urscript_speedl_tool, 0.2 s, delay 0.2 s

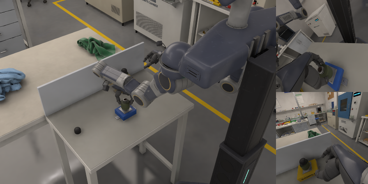R 41 946 1378, -72 70 -5, -6 0 100, 29, tips 15 16 124, 15 77 125, 7 44 74, -10 40 66, -22 39 59. L -69 1036 1147, 0 100 0, -100 0 -3, 39, tips 16 -19 124, 24 -73 125, 6 -72 125, -10 -43 56, -22 -42 51. Base. Camera 1119, 0 64 76, 100 0 0

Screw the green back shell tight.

speedl(in_tool([0.000, 0.000, 0.000, 0.00, 0.00, 0.00]), a=5) # right
rq_move(178) # right
set_thumb([0.000, 0.000, 0.000]) # right
set_index([0.000, 0.000, 0.000]) # right
set_middle([0.000, 0.000, 0.000]) # right
set_ring([0.000, 0.000, 0.000]) # right
set_little([0.000, 0.000, 0.000]) # right
speedl(in_tool([0.000, 0.000, 0.000, -0.03, 0.00, 0.56]), a=5) # left
rq_move(193) # left
set_thumb([0.005, -0.025, -0.020]) # left
set_index([0.001, 0.018, -0.009]) # left
set_middle([0.003, 0.011, -0.009]) # left
set_ring([0.000, 0.000, 0.000]) # left
set_little([0.000, 0.000, 0.000]) # left
set_base([0.000, 0.000, 0.00])
